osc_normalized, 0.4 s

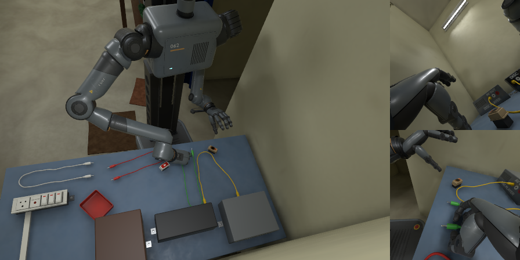R 360 -97 0, -36 6 -93, 48 87 -13, 11, tips 17 28 108, 26 66 109, 6 44 75, -13 40 66. L 336 133 98, 94 0 -35, -35 1 -94, 96, tips 17 13 122, 29 -106 123, 6 -107 125, -18 -107 121. Base. Camera 791 -381 1049, -44 34 -83, 41 90 15

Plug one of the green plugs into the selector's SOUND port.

[0.003, 0.001, -0.014, 0.000, 0.000, 0.000, 0.77, 0.001, 0.005, -0.006, 0.000, 0.000, 0.000, 0.000, 0.000, 0.000, 0.000, 0.000, 0.000, 0.000, 0.000, 0.000, 0.000, 0.000, 0.000, -1.00, 0.000, 0.000, 0.000, 0.000, 0.000, 0.000, 0.000, 0.000, 0.000, 0.000, 0.000, 0.000, 0.000, 0.000, 0.000]
